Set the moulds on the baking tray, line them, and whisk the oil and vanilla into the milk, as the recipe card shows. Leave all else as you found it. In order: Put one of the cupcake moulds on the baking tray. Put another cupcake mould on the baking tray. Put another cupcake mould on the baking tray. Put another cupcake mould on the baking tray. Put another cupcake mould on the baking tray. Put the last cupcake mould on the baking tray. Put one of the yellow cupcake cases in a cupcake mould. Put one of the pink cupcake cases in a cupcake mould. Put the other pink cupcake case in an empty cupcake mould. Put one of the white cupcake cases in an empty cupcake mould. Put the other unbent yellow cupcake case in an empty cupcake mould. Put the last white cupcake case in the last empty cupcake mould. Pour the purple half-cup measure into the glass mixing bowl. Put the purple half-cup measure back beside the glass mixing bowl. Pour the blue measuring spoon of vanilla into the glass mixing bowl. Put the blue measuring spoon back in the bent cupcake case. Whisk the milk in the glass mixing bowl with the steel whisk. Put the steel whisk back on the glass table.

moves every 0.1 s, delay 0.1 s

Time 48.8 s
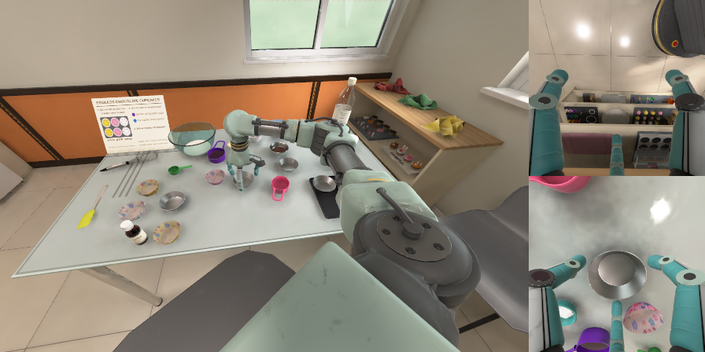C545 R480628376500600500411500454098t500443646i549528646m451528647e547569356 L375600136500600500577500564142t500582647i571459647m429459647e438554107 E460545

hold
Rt500506500i496498500m504498500
Ri490494500m510494500
Rt500505500m509495500
Rt500504500i496497500m504497500
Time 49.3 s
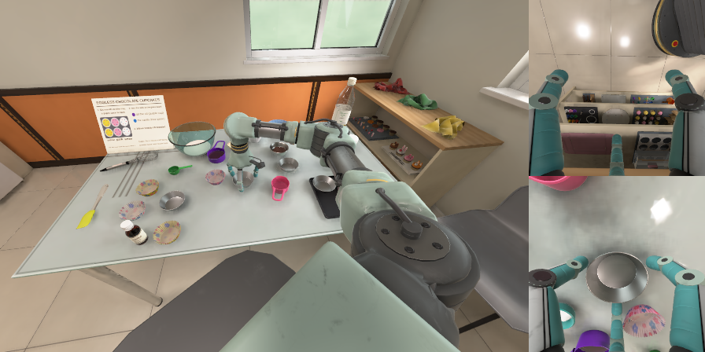C545 R479629376500600500411500454089t500447646i545526646m455526647e547570356 L375600136500600500577500564142t500582647i571459647m429459647e438554107 E460545

Rt500504500m501500500
Rt500502500i497498500m503498500
Rt500501500i496498500m504498500
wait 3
R501495500
R501491500
R501483500
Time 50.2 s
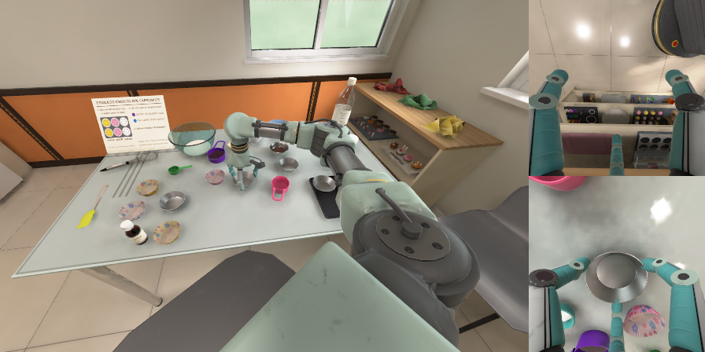C545 R479629376500600500411500454081t500449646i541524647m459524647e547570356 L375600136500600500577500564142t500582647i571459647m429459647e438554107 E460545

R501477500
R503468499
R508463498
R523469494
R540480490
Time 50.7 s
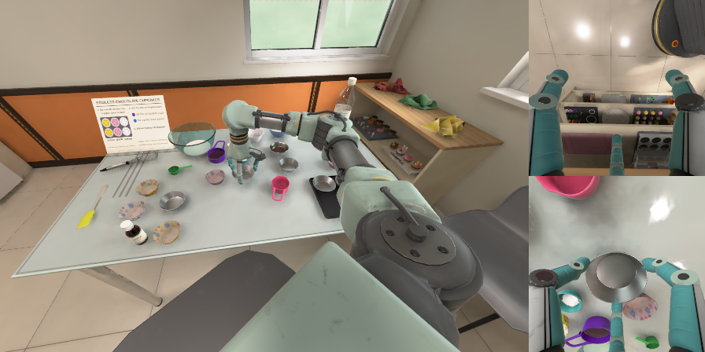C545 R480619376500600500411500454081t500449646i541524647m459524647e548564357 L375600136500600500577500564142t500582647i571459647m429459647e438554107 E460545

R554491487
R560495486500501500500
R562497485
R562498485
R561498485
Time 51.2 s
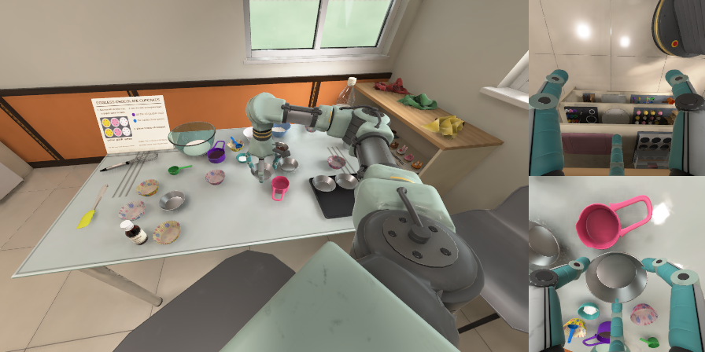C545 R502613371499600501411500455081t500449646i541523647m459524647e570559353 L375600136500600500577500564142t500582647i571459647m429459647e438554107 E460545

R561498485499501499500
R561498484
R562497485
R562497485
R562497485500501500500
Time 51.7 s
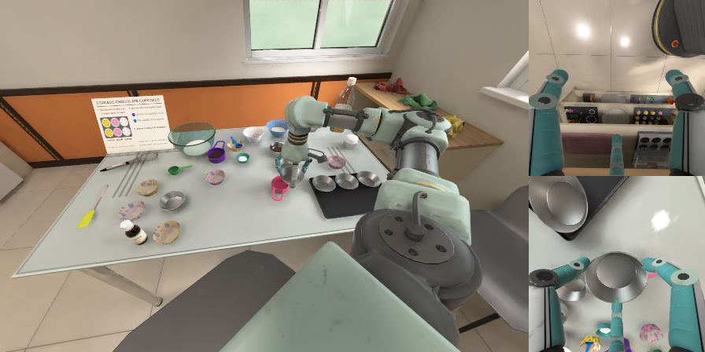C545 R529613365500600500410500456081t500449646i541523647m459524647e594555340 L375600136500600500577500564142t500582647i571459647m429459647e438554107 E460545

R561498484
R561498484
R561498485
R562497485
R561497485500501500500e529488449
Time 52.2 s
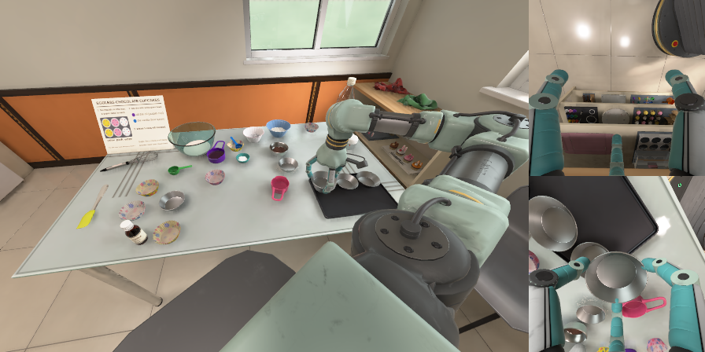C545 R556612358500600500410500456081t500449646i541523647m459524647e614547320 L375600137500600500577500564142t500582647i571459647m429459647e437554107 E460545

R561497485
R561498485
R558498485499501499500
R540498489
R519499495
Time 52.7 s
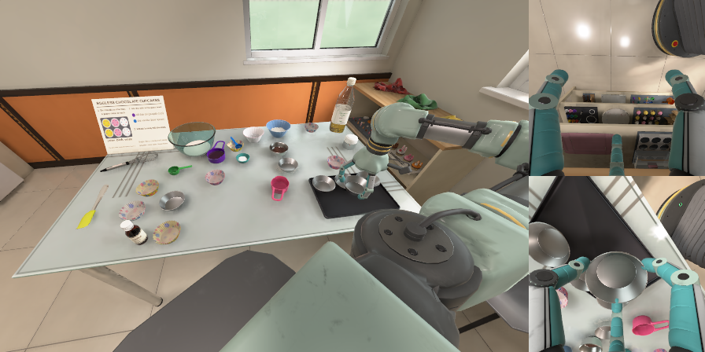C545 R583612352500600500410500457081t500449646i541523647m459524647e625543297 L375600137500600500577500564142t500582647i571459647m429459647e437554107 E460545

R504499499500500500500
hold
hold
R498514500t500503500i495498499m504497499e501508501
R497529499501500500500t500507499i489495498m510493498e500515504
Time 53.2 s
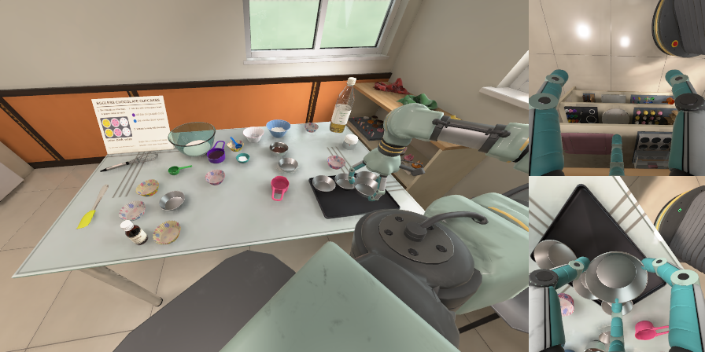C545 R588612350500600500409500458081t500449646i541523647m459524647e626542293 L375600137500600500577500564142t500582647i571459647m429459647e437554107 E460545

R497537499t500513499i483492497m516490497
R498533499t500514498i483491496m518490496
R499525500
R500518500t500509499i488493498m513493498
R500510500t500503500i496497500m504497500
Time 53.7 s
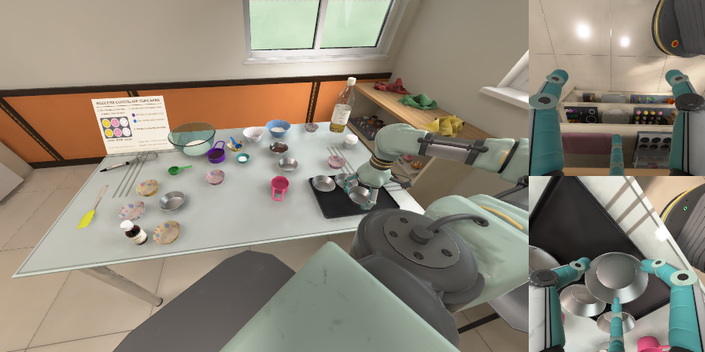C545 R587625350500600500409500458077t500451646i539523646m460523646e626547295 L375600137500600500577500564142t500582647i571459647m429459647e437554107 E460545

Rt500499500i501500500m499500500
Rt500498500i502501500m498501500
Rt500497500i503502500m497501500
Rt500496500i503502500m497502500
Rt500492500i509505500m493504500
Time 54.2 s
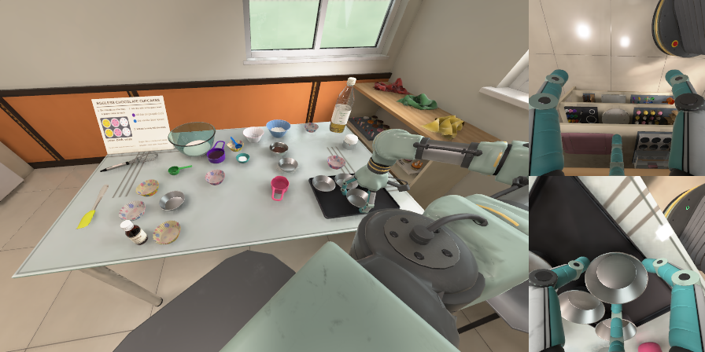C545 R587628350500600501409500458083t500448646i541525646m458524646e626547296 L375600137500600500577500564142t500582647i571459647m429459647e437554107 E460545

Rt500494500i507504500m494504500
Rt500498500i505502500
hold
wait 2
R500481500
R498464502e501491495
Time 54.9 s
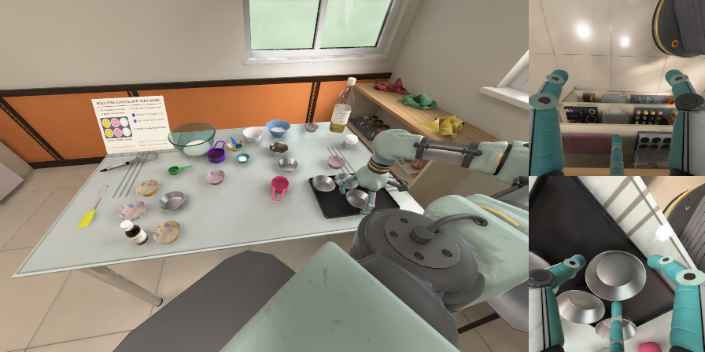C545 R587628350500600501409500458098t500442646i549528646m451528647e626547296 L375600137500600500577500564142t500582647i571459647m429459647e437554107 E460545

R489458509e497490506
R478467518e492496522
R464481529e485501540
R456491538499501500500e477506553
R451498542e471511558
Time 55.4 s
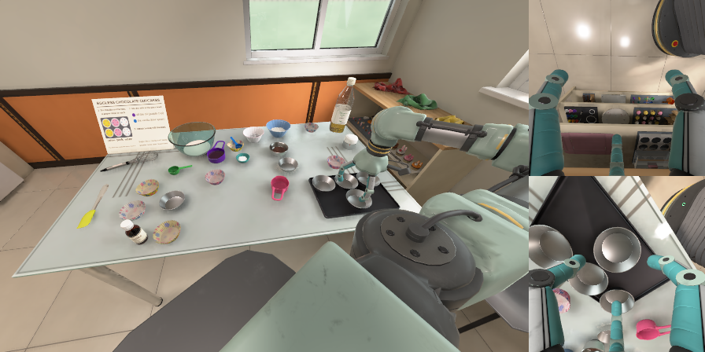C544 R581614356500600501409500458098t500442646i549528646m451528647e624545302 L375600137500600500577500564142t500582647i571459647m429459647e437554108 E460545

R450498543
R449498542
R449497542
R450497542
R450498542501501500500
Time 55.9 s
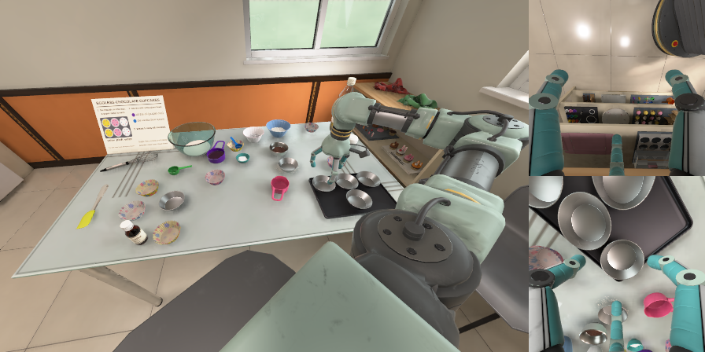C545 R558613374500600500409500459098t500442646i549528646m451528647e609550326 L375600137500600500577500564142t500582647i571459647m429459647e437554107 E460545

R450498542
R450497542
R451497542
R453497539e445506531
R468498526e463501519
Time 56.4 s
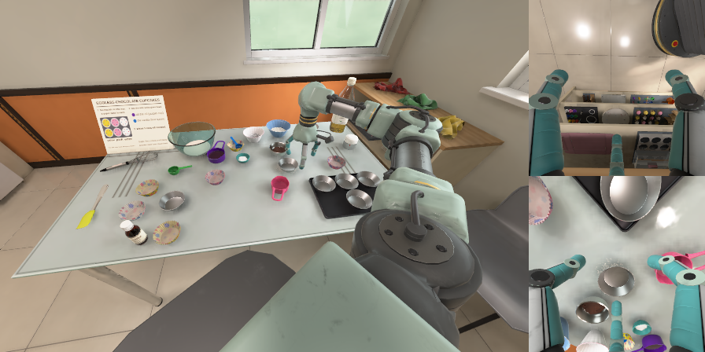C545 R536613393500600500409500459098t500442646i549528646m451528647e586557345 L375600136500600500577500564142t500582647i571459647m429459647e438554107 E460545

R484497512
hold
R501498499
hold
hold
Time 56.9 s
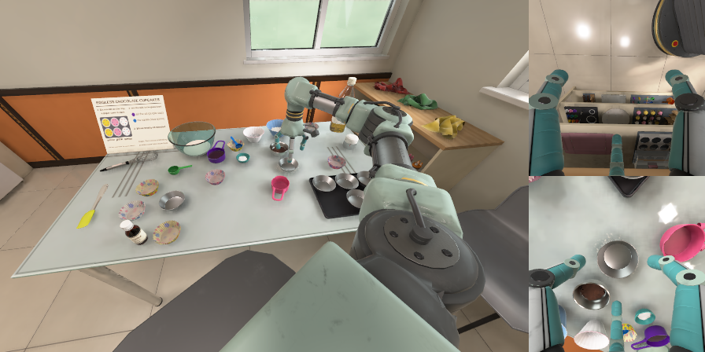C545 R528612400500600500409500459098t500442646i549528646m451528647e577557350 L375600136500600500577500564142t500582647i571459647m429459647e438554107 E460545

hold
R501515499
R501531498
R501540498
R500536499
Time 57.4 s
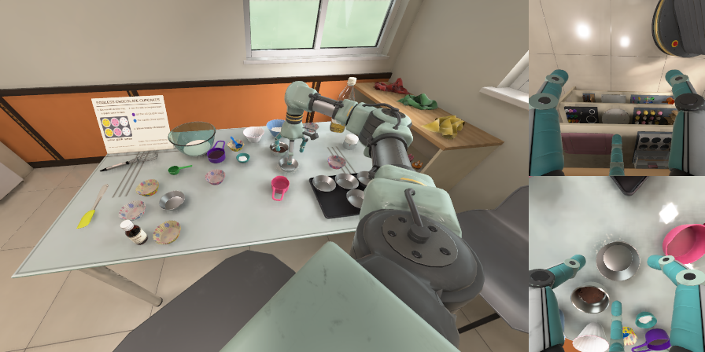C545 R528617400500600500409500459098t500442646i549528646m451528647e577559350 L375600136500600500577500564142t500582647i571459647m429459647e438554107 E460545

R501527499
R501518499
R501509499
hold
hold
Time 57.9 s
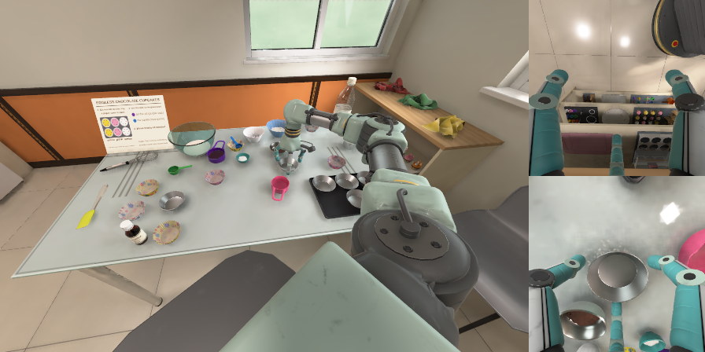C545 R528629400500600500409500459098t500442646i549528646m451528647e576563350 L375600136500600500577500564142t500582647i571459647m429459647e438554107 E460545

Rt500506500i496498500m504498500
Rt500508500i495497500m505497500
Rt500503500i497498500m503498500
Rt500501500i498498500m503499500
Rt500504500i496497500m505498500
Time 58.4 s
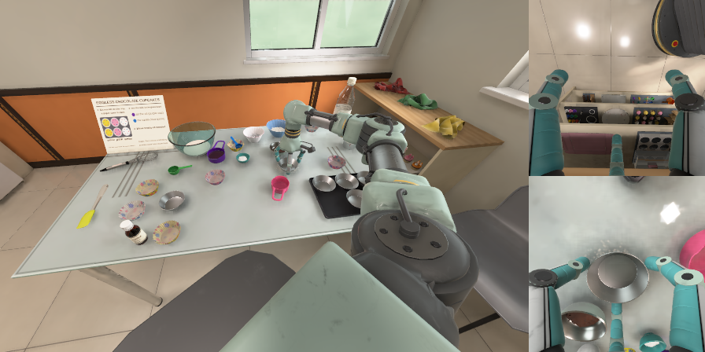C545 R528629400500600500409500459088t500448646i545526646m455526647e576564350 L375600136500600500577500564142t500582647i571459647m429459647e438554107 E460545

hold
Rt500505500i495498500m504497500
Rt500502500i497499500
Rt500501500
Ri498498500m503499500
hold
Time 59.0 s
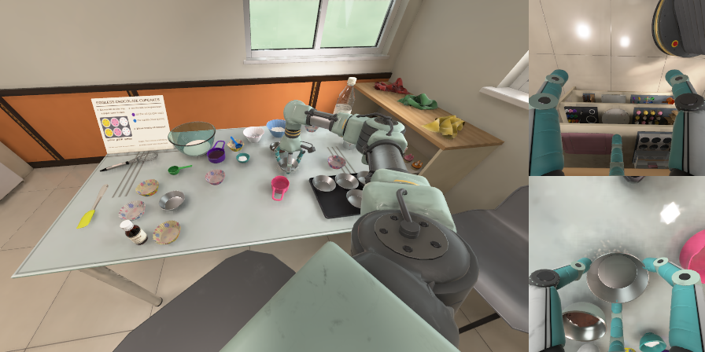C545 R528629400500600500409500459081t500451646i542525647m458524647e576564350 L375600136500600500577500564142t500582647i571459647m429459647e438554107 E460545

hold
R501495500
R500490500
R500482499
R501475499
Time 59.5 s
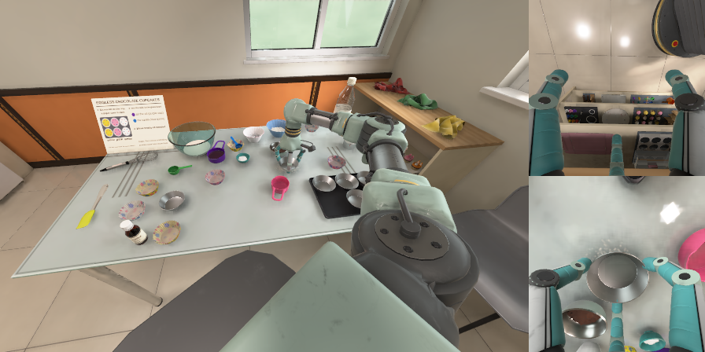C545 R528628400500600500409500459081t500451646i542524647m458525647e576563350 L375600136500600500577500564142t500582647i571459647m429459647e438554107 E460545

R504466497
R510462494
R525469485
R541482477
R553492470
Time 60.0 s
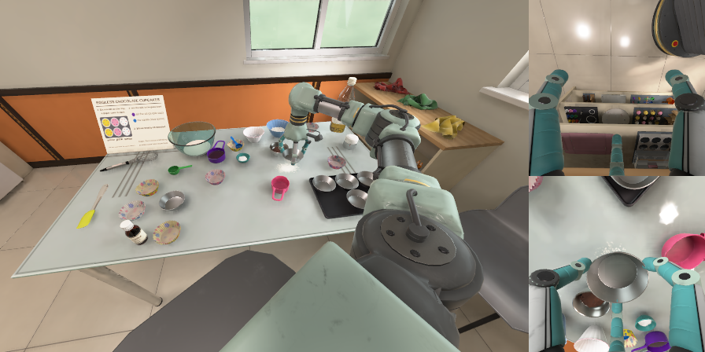C545 R533614397500600501409501459081t500451646i542524647m458525647e581558348 L375600136500600500577500564142t500582647i571459647m429459647e438554107 E460545

R557497467
R558497467
R558498467499499500500
R558497467
R558497467
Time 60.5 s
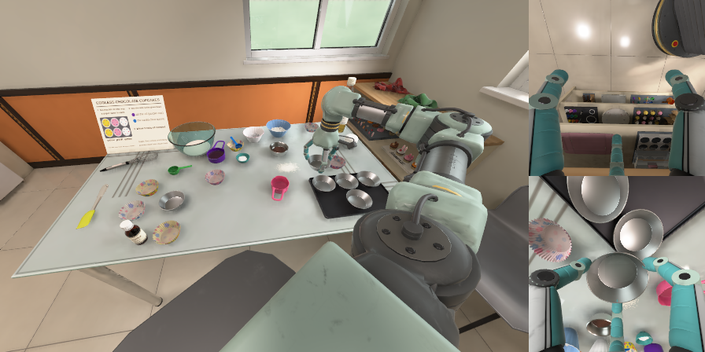C545 R558613383500600501409500459081t500451646i542524647m458525647e603553333 L375600136500600500577500564142t500582647i571459647m429459647e438554107 E460545

R558497467
R558497467m501498500e534486450
R558497467500499500500e530490450
R557498467
R558498467
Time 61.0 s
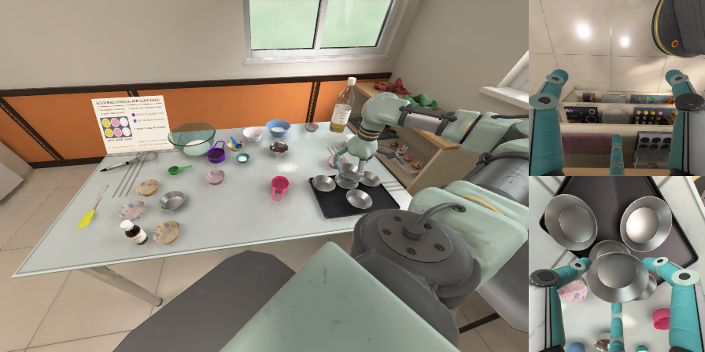C545 R583612369500600501409500458081t500451646i542524647m458524647e619546312 L375600137500600500577500564142t500582647i571459647m429459647e437554107 E460545

R558498467499499500500
R558497467e516498453
R554497470
R537498479
R518499489
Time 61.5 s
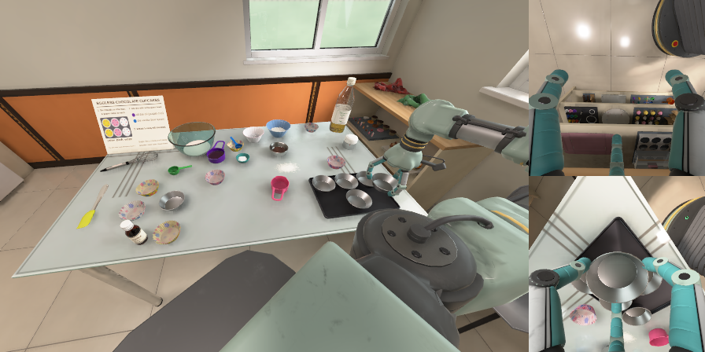C544 R608612355500600500410500457081t500451646i542524647m458524647e627543290 L375600137500600500577500564142t500582647i571459647m429459647e437554107 E460545

hold
hold
hold
hold
hold
R499513501t500505499i494497499m507497499
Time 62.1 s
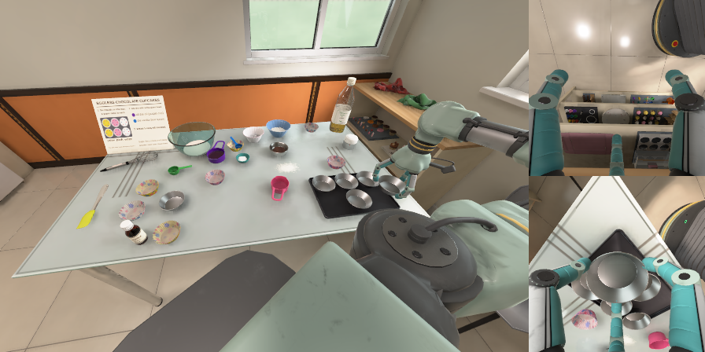C545 R611612353500600500410500457081t500451646i542524647m458524647e628543286 L375600137500600500577500564142t500582647i571459647m429459647e437554107 E460545

R497527501t500510499i487493498m513493498
R497536501t500514498i483490497m518490497
R498533500501500500500e500515504
R500525500e501514500
R500517500t500509499i488493498m512493498
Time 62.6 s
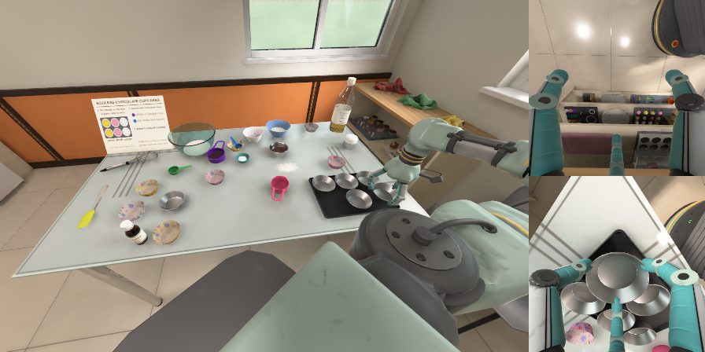C545 R610624354500600500410500457077t500453646i541523646m460523646e628547288 L375600137500600500577500564142t500582647i571459647m429459647e437554107 E460545

R500509500t500503500i496498500m504498500
Rt500499500i501500500m499500500
Rt500498500i502501500m498501500
Rt500497500i503501500m497501500
Rt500496500i503502500m497502500
